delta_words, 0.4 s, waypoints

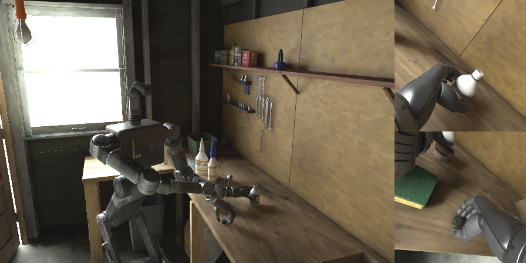R 144 884 1488, 0 100 0, 100 0 7, 38, tips 15 20 124, 21 74 125, 4 73 125, -12 74 122, -27 75 109. L 348 841 1688, 88 30 -37, -39 1 -92, 75, tips 15 -1 125, 21 -92 126, 4 -92 126, -12 -93 122, -27 -90 109. Camera 904, 0 25 97, 100 0 0

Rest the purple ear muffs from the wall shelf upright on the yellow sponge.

R left 1 up 49 open 1t500499500i500500500m500500500r500500500l501499500 L up 51 close 1t500500500i500499500m500500500r500500500l499497498
